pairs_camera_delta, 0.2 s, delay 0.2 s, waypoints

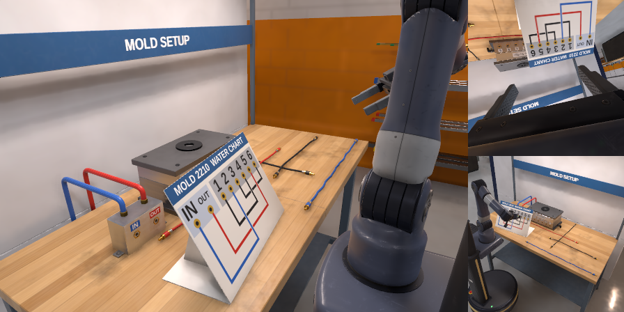R 343 -138 835, -84 46 28, -10 37 -92, 110. Base. Camera 588, -3 -92 -39

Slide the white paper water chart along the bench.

position x=+1 y=+0 z=-1 | base forward=+28 left=+79 turn_left=-0.8
